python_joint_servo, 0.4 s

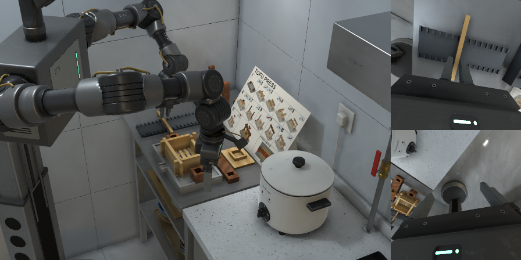R joints 111 13 -119 74 -73 26 150, 615 -176 374, 0 0 -100, 0 -100 0, 110. L joints 74 69 -121 105 -61 -21 -110, 290 546 82, -16 21 -96, 82 57 -1, 16. Torso joints 923. Base. Camera 791 -1318 1316, -16 81 -56, 98 19 0
right.servo_j([1.941, 0.234, -2.077, 1.298, -1.266, 0.458, 2.613])
right.gripper.move(0.110)
left.servo_j([1.293, 1.208, -2.118, 1.827, -1.071, -0.371, -1.916])
left.gripper.move(0.016)
torso.move(0.923)
base.move(0.000, 0.000, 0.000)

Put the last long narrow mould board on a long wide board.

right.servo_j([1.942, 0.235, -2.075, 1.302, -1.266, 0.456, 2.616])
left.servo_j([1.217, 1.227, -2.125, 1.736, -0.944, -0.361, -2.033])
